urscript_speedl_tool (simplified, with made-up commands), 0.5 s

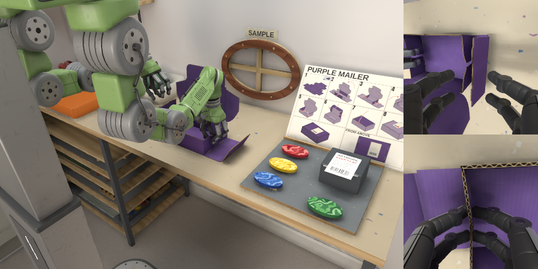R 6 643 1031, 1 100 1, -77 0 64, 0, tips 19 -6 146, 18 8 140, -18 7 139, -18 -7 139. L -213 515 1210, 31 92 -25, -71 39 58, 45, tips 18 31 146, 18 -30 146, -18 -30 146, -18 30 146. Base. Camera 682, -4 51 86, 100 7 0

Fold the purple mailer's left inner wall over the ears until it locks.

right: speedl(in_tool([0.000, 0.001, 0.000, 0.00, 0.00, 0.00]), a=5)
right: rq_move(255)
right: set_thumb([0.000, 0.000, 0.000])
right: set_index([0.000, 0.000, 0.000])
right: set_middle([0.000, 0.000, 0.000])
right: set_ring([0.000, 0.000, 0.000])
left: speedl(in_tool([0.001, 0.109, 0.077, 0.71, -0.01, -0.01]), a=5)
left: rq_move(163)
left: set_thumb([0.000, 0.000, 0.000])
left: set_index([0.000, 0.000, 0.000])
left: set_middle([0.000, 0.000, 0.000])
left: set_ring([0.000, 0.000, 0.000])
set_base([0.000, 0.000, 0.000])
